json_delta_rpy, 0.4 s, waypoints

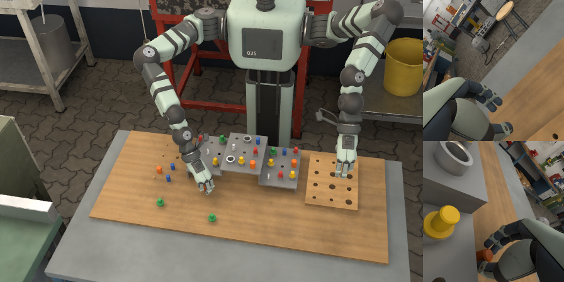R 578 -122 886, 0 -1 -100, 71 71 -1, 20, tips 12 23 105, 20 56 105, 5 55 105, -8 34 55. L 572 301 1053, 0 -1 -100, -100 -9 0, 26, tips 12 -19 104, 20 -58 105, 5 -59 105, -8 -34 55. Base. Camera 1514 213 2103, -67 -21 -71, -23 97 -7

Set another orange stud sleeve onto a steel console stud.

{"right": {"position": {"x": -1.0, "y": 0.1, "z": -1.8}, "rotation": {"roll": 0.4, "pitch": 0.0, "yaw": 0.0}, "grip": 0.11, "thumb": {"thumb_x": 0.0, "thumb_y": 3.1, "thumb_z": 0.1}, "index": {"index_x": 0.0, "index_y": -6.6, "index_z": 0.1}, "middle": {"middle_x": 0.0, "middle_y": -8.3, "middle_z": 0.1}, "ring": {"ring_x": 0.0, "ring_y": 0.2, "ring_z": -0.1}}, "left": {"position": {"x": -0.4, "y": -0.1, "z": 0.1}, "thumb": {"thumb_x": 0.2, "thumb_y": -0.1, "thumb_z": 0.0}, "index": {"index_x": 0.0, "index_y": -0.6, "index_z": -0.1}, "middle": {"middle_x": 0.0, "middle_y": 0.6, "middle_z": 0.0}, "ring": {"ring_x": 0.0, "ring_y": 0.0, "ring_z": 0.1}}, "base": {"forward": -0.1, "left": 0.0, "turn_left": 0.0}}
